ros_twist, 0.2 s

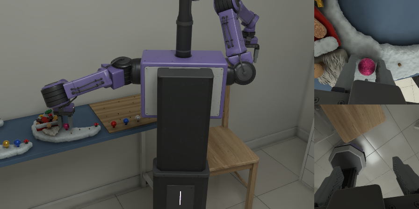R 451 -348 343, 0 0 -100, 0 -100 0, 94. L 229 569 54, 0 0 -100, -3 -100 0, 38. Base. Camera -1256 79 927, 89 2 -45, 2 -100 1

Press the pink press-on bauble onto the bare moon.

right_twist: {linear: {x: 0.000, y: 0.000, z: 0.000}, angular: {x: 0.00, y: 0.00, z: 0.00}}
right_gripper: {position: 0.094}
left_twist: {linear: {x: 0.000, y: 0.000, z: 0.000}, angular: {x: 0.01, y: -0.02, z: 0.00}}
left_gripper: {position: 0.043}
cmd_vel: {linear: {x: 0.000, y: 0.000}, angular: {z: 0.00}}
